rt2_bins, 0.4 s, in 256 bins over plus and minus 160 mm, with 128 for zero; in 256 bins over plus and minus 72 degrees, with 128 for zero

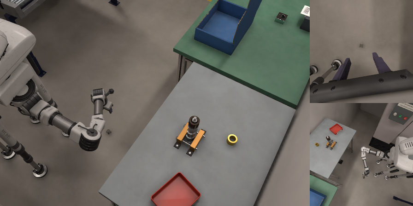R 428 297 348, -5 14 -99, 100 -1 -5, 62. Base. Camera 1117 -409 1932, -23 47 -85, 90 43 0

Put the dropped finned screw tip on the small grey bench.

0 117 128 55 122 127 116 111 128 128 128
